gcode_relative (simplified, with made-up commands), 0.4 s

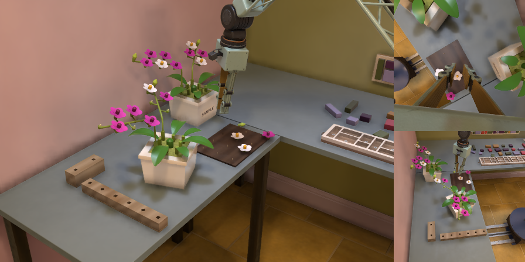R 907 -248 160, 9 5 -99, 79 -61 4, 25. Camera 65 1077 921, 51 -71 -49, -81 -59 1

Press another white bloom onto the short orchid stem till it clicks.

G91 G1 X-26.7 Y-41.8 Z-61.5 A-1.7 B3.5 C1.1 S24.9
